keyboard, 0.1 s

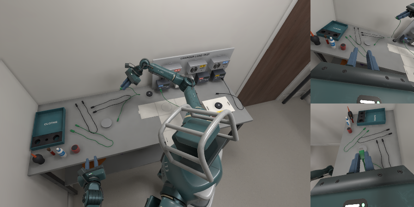R -180 841 788, -67 65 -37, -49 -1 87, 15. L -285 866 312, -31 38 87, 94 -1 34, 27. Base. Camera 1139, 3 79 62, 100 -3 0

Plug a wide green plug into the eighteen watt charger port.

R> a1 r22 w7 k1 e3 j2 x14
